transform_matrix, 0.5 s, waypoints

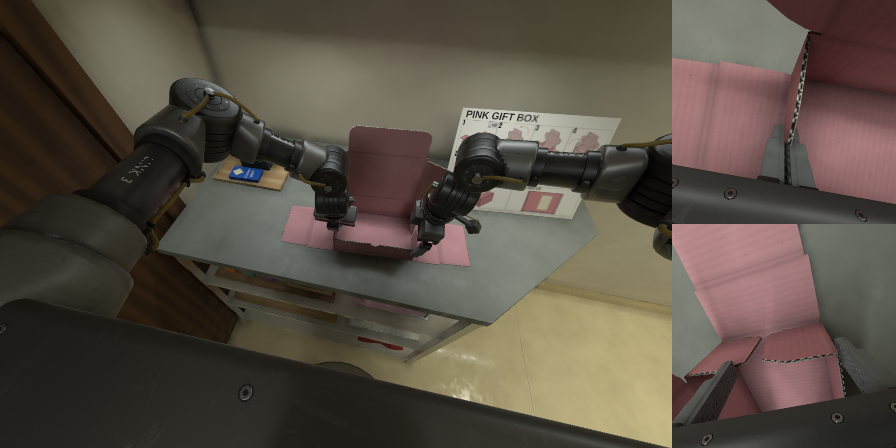R 534 -127 80, 16 11 -98, -99 1 -16, 104. L 566 98 30, 37 0 -93, -1 -100 -1, 3. Base. Head 11 54. Camera 122 15 652, 57 12 -81, 20 -98 0
right matrix: 0.008 -0.987 0.163 0.534 -0.994 0.010 0.105 -0.127 -0.105 -0.163 -0.981 0.080; gripper: 0.104
left matrix: 0.930 -0.010 0.369 0.566 -0.012 -1.000 0.004 0.098 0.369 -0.008 -0.930 0.030; gripper: 0.003
base: 0.000 0.000 0.000
head: 0.200 0.948

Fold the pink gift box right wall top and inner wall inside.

right matrix: 0.527 -0.818 0.232 0.556 -0.846 -0.480 0.232 -0.208 -0.078 -0.318 -0.945 0.122; gripper: 0.033
left matrix: 0.929 -0.009 0.370 0.566 -0.013 -1.000 0.006 0.099 0.370 -0.010 -0.929 0.029; gripper: 0.000
head: 0.198 0.948
